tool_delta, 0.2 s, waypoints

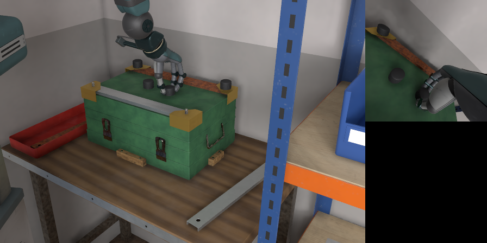R -43 445 1076, 0 100 0, 70 0 72, 25, tips 15 26 124, 21 66 126, 4 65 125. Base. Camera 634, 0 46 89, 100 1 0

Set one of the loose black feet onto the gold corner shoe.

R500500500500500500485t501509498i499493499m500497499 B500500500
